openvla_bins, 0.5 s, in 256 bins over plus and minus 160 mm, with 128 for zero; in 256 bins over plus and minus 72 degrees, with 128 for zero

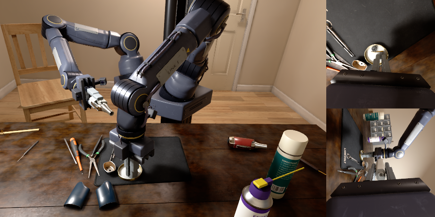R -202 -18 701, 64 39 -66, 6 -88 -47, 26. L -84 172 598, -6 88 47, 80 32 -50, 6. Camera 454, 6 -88 -47

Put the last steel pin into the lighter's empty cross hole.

128 128 128 128 128 128 1 121 126 131 128 128 128 18
